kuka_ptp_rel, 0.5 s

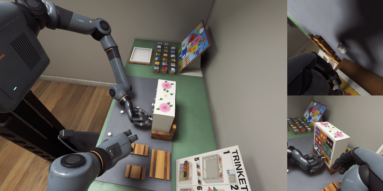R joints 94 97 -126 120 -31 18 142, 454 -178 240, -20 37 -91, 88 48 1, 74, tips 17 1 124, 28 92 125, 6 92 125, -13 40 66. L joints 49 46 -96 85 -85 -31 51, 564 10 89, 98 -17 -5, 17 92 34, 7, tips 16 -35 123, 25 -60 124, 6 -57 124, -14 -43 56. Torso joints 747. Base. Camera 547 -357 719, -1 64 -77, 100 4 2

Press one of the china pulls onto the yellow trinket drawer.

R: PTP_REL {A1 0.04, A2 -0.07, A3 -0.02, A4 -0.02, A5 -0.03, A6 -0.02, A7 0.08}
L: PTP_REL {A1 0.02, A2 0.03, A3 -0.24, A4 -0.49, A5 -0.88, A6 -0.18, A7 1.08}
L: GRIP(0.0)
